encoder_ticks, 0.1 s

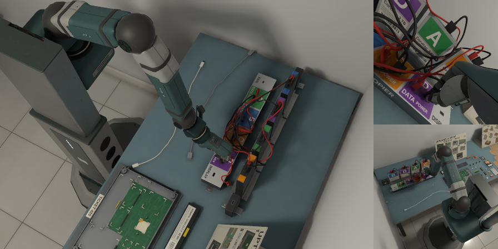R joints 94 59 108 -30 -7, 30 -557 58, -8 -10 -99, 3 -99 10, 0, tips 16 36 126, 16 53 126, 6 45 63. Torso joints 768. Base. Camera -459 -809 1431, 36 28 -89, 49 -87 -7
3119,2723,3278,1703,1965,0,16,36,126,16,53,126,6,45,63,768,0,0,2048

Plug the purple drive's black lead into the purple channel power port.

3119,2722,3279,1705,1965,0,18,54,120,19,38,121,6,45,63,768,0,0,2048
